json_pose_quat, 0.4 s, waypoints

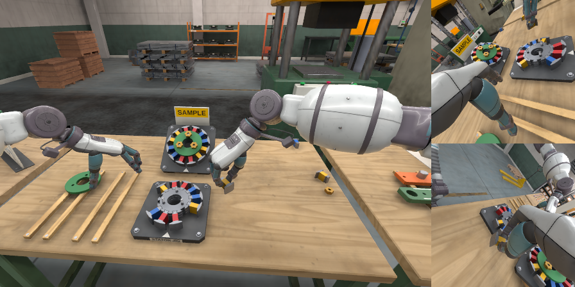R 698 11 102, 16 8 -98, -46 89 -1, 0, tips 21 44 152, 25 72 154, 8 56 79. L 721 370 78, 1 -1 -100, -64 76 -1, 119, tips 21 14 152, 30 -128 154, 5 -130 154. Base. Head 4 32. Camera 238 6 520, 85 6 -53, 7 -100 0
{"right": {"position": [0.698, 0.011, 0.102], "rotation": [0.086, -0.238, 0.967, 0.018], "gripper": 0.000, "thumb": [0.021, 0.044, 0.152], "index": [0.025, 0.072, 0.154], "middle": [0.008, 0.056, 0.079]}, "left": {"position": [0.721, 0.370, 0.078], "rotation": [0.002, -0.343, 0.939, -0.004], "gripper": 0.119, "thumb": [0.021, 0.014, 0.152], "index": [0.030, -0.128, 0.154], "middle": [0.005, -0.130, 0.154]}, "base": [0.000, 0.000, 0.000], "head": [0.068, 0.557]}

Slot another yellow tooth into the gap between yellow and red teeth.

{"right": {"position": [0.633, 0.100, 0.105], "rotation": [0.084, -0.291, 0.953, 0.025], "thumb": [0.027, 0.077, 0.138], "index": [0.030, 0.040, 0.138]}, "left": {"position": [0.721, 0.370, 0.077], "thumb": [0.021, 0.013, 0.152], "index": [0.030, -0.130, 0.153]}}
